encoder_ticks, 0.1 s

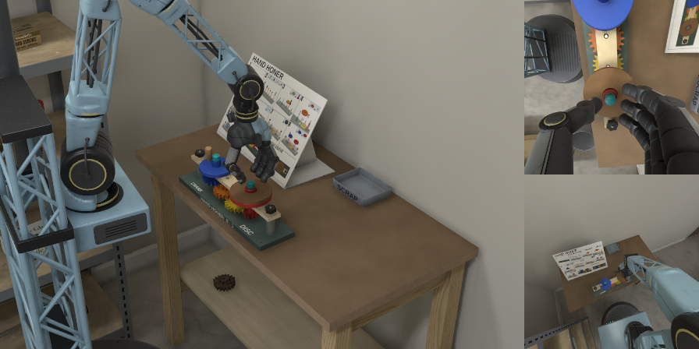R joints 16 7 7 135 0 36 -11, 486 -70 163, 4 0 -100, 100 3 4, 30, tips 0 -28 176, 30 25 178, 0 26 178, -30 25 178. Torso joints 494. Base. Camera -333 -1745 1321, 39 76 -53, 89 -46 0
2231,2124,2125,3584,2043,2457,1927,30,0,-28,176,30,25,178,0,26,178,-30,25,178,494,0,0,2048

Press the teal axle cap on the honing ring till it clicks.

2231,2124,2125,3584,2043,2457,1927,34,0,-29,176,30,28,178,0,27,178,-30,27,178,494,0,0,2048
